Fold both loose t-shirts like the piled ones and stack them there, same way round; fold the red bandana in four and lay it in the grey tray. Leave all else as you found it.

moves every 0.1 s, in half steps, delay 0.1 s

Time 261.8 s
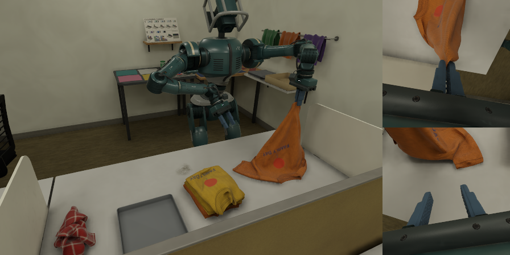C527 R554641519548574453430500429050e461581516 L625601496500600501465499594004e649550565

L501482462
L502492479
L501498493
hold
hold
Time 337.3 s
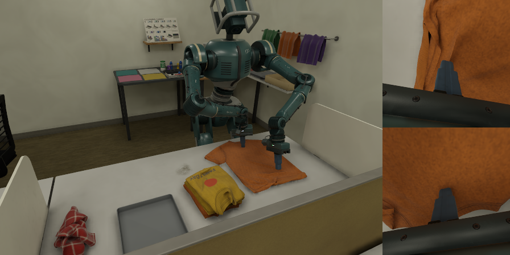C527 R577678528517599502403516518000e506599491 L606671467507593464467536587000e647588537

hold
hold
L490510493
L483522490501500497500
L482524488
L492518488
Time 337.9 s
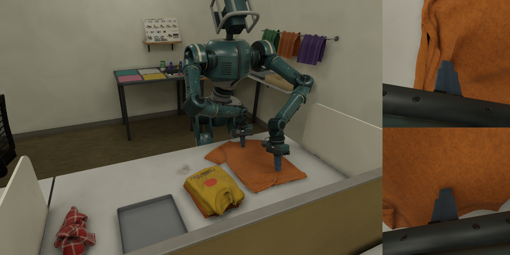C527 R577678528517599502403516518000e506599491 L605673466507593464467536587000e645590536

L502510484
L506504480
L509502476
L511500475
L510500474
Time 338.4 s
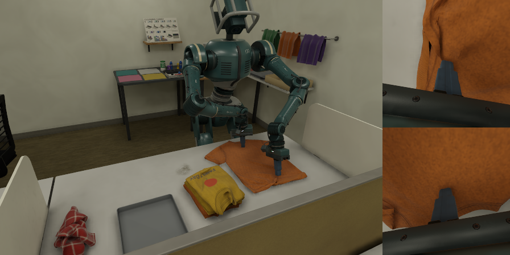C527 R577678528517599502403516518000e506599491 L604676461508593465468536588000e641592535

L510500474
L513500475
L513498475
L515500474
L515500476
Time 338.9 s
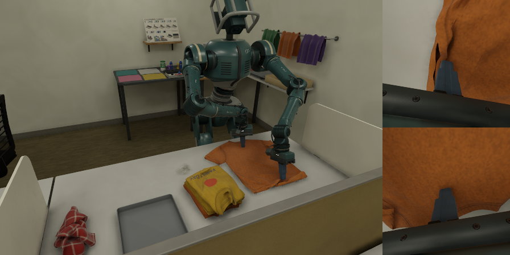C527 R577678528517599502403516518000e506599491 L607676455508593465468536588000e636593533

L515500476
L515500476
L515500474
L515500476
L515500476
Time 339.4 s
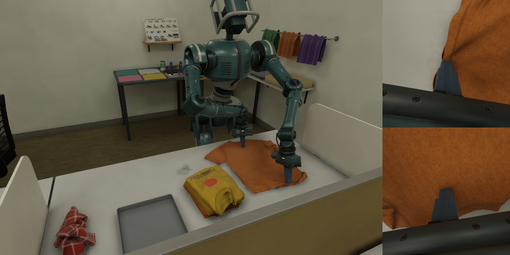C527 R577678528517599502403516518000e506599491 L612676448508593465468536588000e631594532

L517500475
L516498473498500501500
L515498476
L512498482
L507498490e437500495
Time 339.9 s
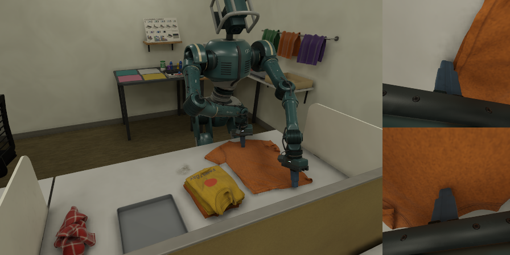C527 R577678528517599502403516518000e506599491 L616676441508593464468536587000e620595530

Le460500498
L502500499
hold
hold
R497502499 L503492501500496500500e553494501
